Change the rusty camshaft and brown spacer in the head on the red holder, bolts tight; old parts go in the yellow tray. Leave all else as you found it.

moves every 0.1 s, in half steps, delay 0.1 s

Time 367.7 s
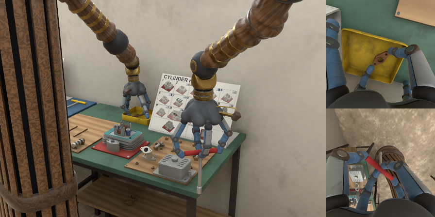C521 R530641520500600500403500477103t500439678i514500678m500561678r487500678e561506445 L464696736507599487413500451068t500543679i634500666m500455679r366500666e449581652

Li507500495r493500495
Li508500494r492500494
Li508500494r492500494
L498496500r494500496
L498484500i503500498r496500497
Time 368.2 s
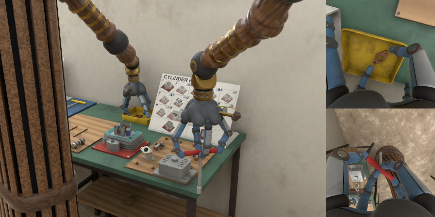C521 R530641520500600500403500477103t500439678i514500678m500561678r487500678e561506445 L464696736507599487413500451074t500547679i645500659m500453679r356500659e449581651

L498468500i501500499
L498456500
L498452498i501500499
L498460498i503500497
L496468498
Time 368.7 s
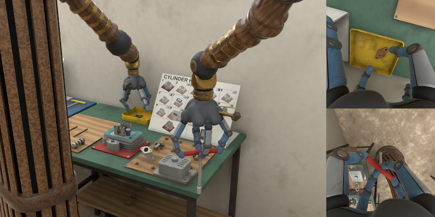C521 R530641520500600500403500477103t500439678i514500678m500561678r487500678e561506445 L464685736507599488413500451074t500547679i644500660m500453679r354500658e453581646

L496464498
L496454496t500502500m500498500e520490492
L498446486500496500500t500504500m500496500
L496442470500494502500
L491450444500490504500e511522432
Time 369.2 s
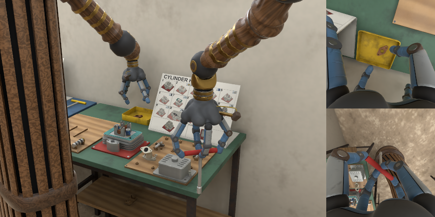C521 R530641520500600500403500477103t500439678i514500678m500561678r487500678e561506445 L464672733507599489414500449080t500550679i644500660m500450679r354500658e458581638

L489464424500486504500
L491480444500490502500
L496494478
hold
hold
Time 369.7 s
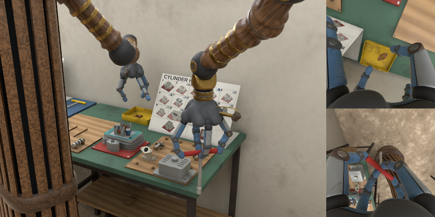C521 R530641519500600500403500477103t500439678i514500678m500561678r487500678e561506445 L462667721506599490418499443082t500551679i644500660m500449679r354500658e459585625

hold
L496498500
hold
L496498498500498500500
L496500498
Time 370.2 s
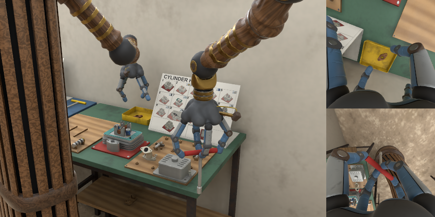C521 R530641520500600500403500477103t500439678i514500678m500561678r487500678e561506445 L462667722506599490418499443082t500551679i644500660m500449679r354500658e459585626

L494502498502498500500e494506496
L492502498502496502500e488512492
L490502496502494502500e486514490
L490500494504492502500e484514488
L490500494504492502500e480518486
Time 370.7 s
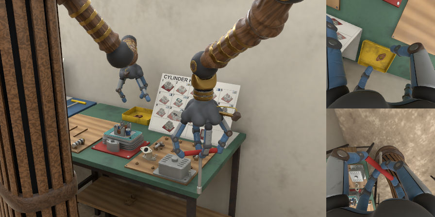C521 R530641520500600500403500477103t500439678i514500678m500561678r487500678e561506445 L461668721505600492421499439082t500551679i644500660m500449679r354500658e455589623

L488500494504492502500e476520486
L490500492504492502500e472522484
L490500492506490502500e468522482
L488500492506490502500e464524481
Rm503459486 L490498490506490502500e460526481
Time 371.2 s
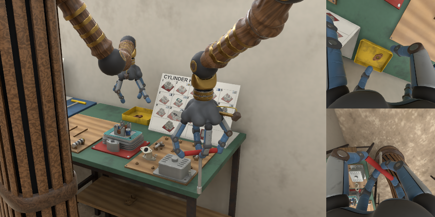C521 R530641520500600500403500477103t500439678i514500678m500561678r487500678e561506445 L458668719502600498427500432082t500551679i644500660m500449679r354500658e447595617

L492496490506488502500e456526481
L494496488506490500500e454526481
L494494486506490500500e450526481
L498494484508490500500e446524483
L500492480506490498500e442522483
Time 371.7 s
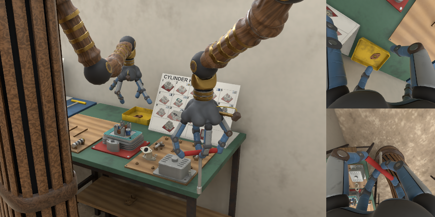C521 R530641520500600500403500477103t500439678i514500678m500561678r487500678e561506445 L457666716500600505434504425082t500551679i644500660m500449679r354500658e432603611

L502492478506492496500e440522487
L504492476506492498500e440520489
L506490472504492498500e438518493
L508490468502494496500e436514495
L507492464502494494500
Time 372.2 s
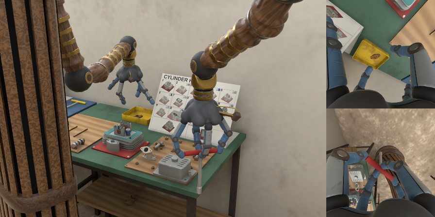C521 R530641520500600500403500477103t500439678i514500678m500561678r487500678e561506445 L460664709501599511441509420082t500551679i644500660m500449679r354500658e413609608

L507492462502494494500
L505492458500496496500
L505492454498496496500
L505492452
L501494450496498496500
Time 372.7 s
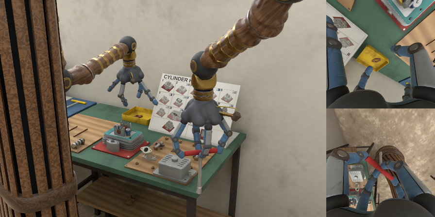C521 R530641520500600500403500477103t500439678i514500678m500561678r487500678e561506445 L462661696504599512445512417082t500551679i644500660m500449679r354500658e393610610

L499496448496498496500
L497496446496498498500
L495496446494498498500e450494515
L493496446492498498500e450492521
L491496448492498500500e454490521
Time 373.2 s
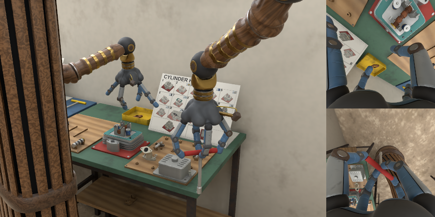C521 R530641520500600500403499477103t500439678i514500678m500561678r487500678e561506445 L462660681505599509447510416082t500551679i644500660m500449679r354500658e375609614

L489496450492500500500e458490521
L485498454492500500500e462490519
L483498456494498502500e464490519
L483498458494498502500e468488518
L485498462494500502500e474488518
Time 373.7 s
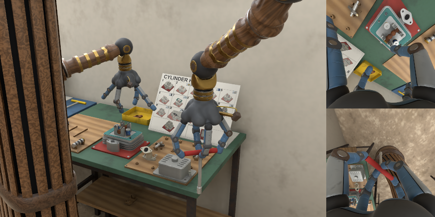C521 R530641520500600500403500477103t500439678i514500678m500561678r487500678e561506445 L459660668503600504449505414082t500551679i644500660m500449679r354500658e363605620

L485498466494500502500e478490516
L484498470494500502500e480492514
Ri465500473m501459486 L486498476494500502500e484494512
L488498480e488494510
L490498486e492496508
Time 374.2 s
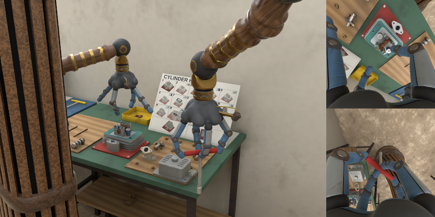C521 R530641520500600500403500477103t500439678i514500678m500561678r487500678e561506445 L455659660501600501449501414082t500551679i644500660m500449679r354500658e357602625

L492498492498500500500e496498506
L494500494e502500502
L496500498e504500500
Le506500500
hold
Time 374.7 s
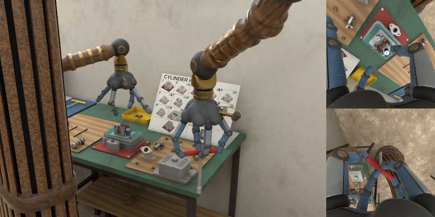C521 R530641520500600500403500477103t500439678i514500678m500561678r487500678e561506445 L454659659501600500449500414082t500551679i644500660m500449679r354500658e356602625

hold
L496540486500496500500
L494578474500494502500e488496496
L494570480
L496544492
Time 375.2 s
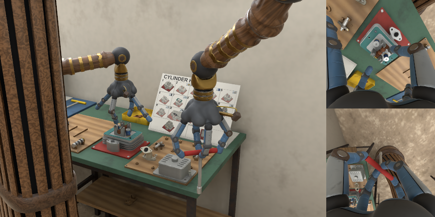C521 R530641520500600500403500477103t500439678i514500678m500561678r487500678e561506445 L454671655499600500451499413082t500551679i644500660m500449679r354500658e355601625

L496522498
hold
L496502500
hold
hold
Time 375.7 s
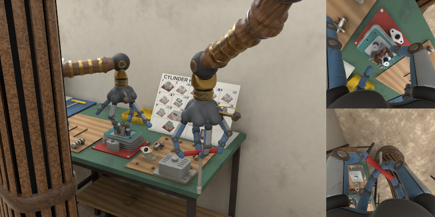C521 R530641520500600500403500477103t500439678i514500678m500561678r487500678e561506445 L454674655500600500451500413082t500551679i644500660m500449679r354500658e354601624

hold
L498512500
L498524500500498498500
L498526500
L496522500
L496520500
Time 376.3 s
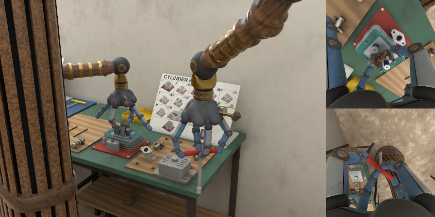C521 R530641520500600500403500477103t500439678i514500678m500561678r487500678e561506445 L454680655500600500452500412082t500551679i644500660m500449679r354500658e354602623

L496518500
L498512500
hold
hold
L496498500t500496500i502500498m500503500
Lt500491500m500509500e500500508
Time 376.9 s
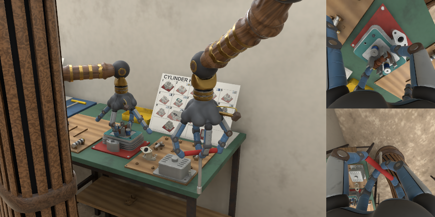C521 R530641520500600500403500477103t500439678i514500678m500561678r487500678e561506445 L454682655500600500452500412082t500551679i644500660m500449679r354500658e355602623

Lt500487500m500512500
Lt500498499m500502499
Lt500495498i502500498m500506498r502500502
Lt500493497i498500501m500510496r506500505
L498498500t500490497i494500505m500513496r507500506
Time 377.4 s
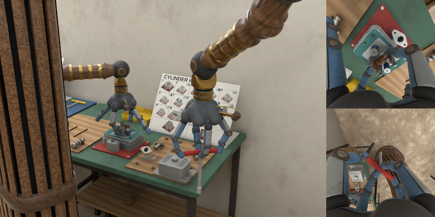C521 R530641520500600500403500477103t500439678i514500678m500561678r487500678e561506445 L454682655500600500452500412064t500542678i642500661m500458678r355500658e354602624

L498490500i493500506r508500506
L498478500i494500504r508500506
L498460500i495500503r508500506
L498444500i495500503r508500505
L498446500i493500504r508500505
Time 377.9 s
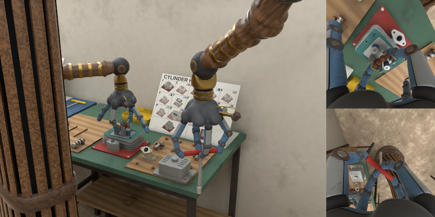C521 R530641520500600500403500477103t500439678i514500678m500561678r487500678e561506445 L454676655501600500452500412062t500540678i631500669m500458678r367500668e354601624

L498460500i492500505r508500505e502498506
L498478500i493500504r508500505
L496490500
hold
Li497500501
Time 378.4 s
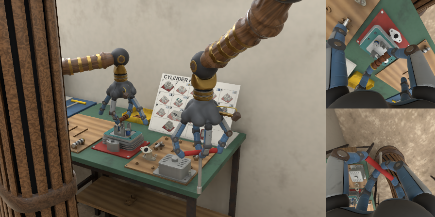C521 R530641520500600500403500477103t500439678i514500678m500561678r487500678e561506445 L454668655500600500452500412062t500540678i622500675m500458678r378500675e353601625

hold
hold
Li496500501e508506492
Le512510478
Le516512470
Rm503459486r533500476 Le516510468
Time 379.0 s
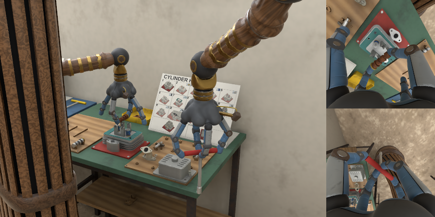C521 R530641520500600500403500477103t500439678i514500678m500561678r487500678e561506445 L454669655500600500452500412062t500540678i615500677m500458678r379500675e355602620

Le518510470
Le518510470
Le518510472
Le518510474
Le518508474
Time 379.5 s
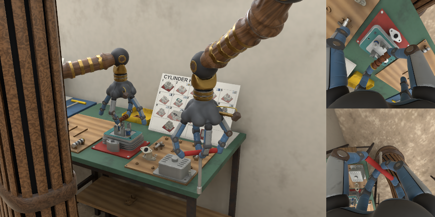C521 R530641520500600500403500477103t500439678i514500678m500561678r487500678e561506445 L454669655500600500452500412062t500540678i615500677m500458678r379500675e358605612

Le518508474
Le518506476
L498498500e518506478
L498480502e516506486
L498460506
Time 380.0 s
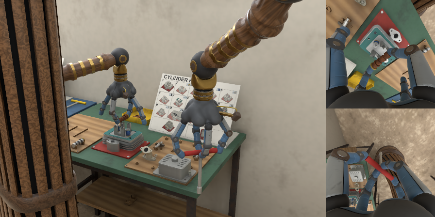C521 R530641520500600500403500477103t500439678i514500678m500561678r487500678e561506445 L454667655500600500452500412062t500540678i615500677m500458678r379500675e362606606

L500452528500504500500
L501458556500508500500
L503480582498512500500
L506504600498514500500
L508516608500516500500
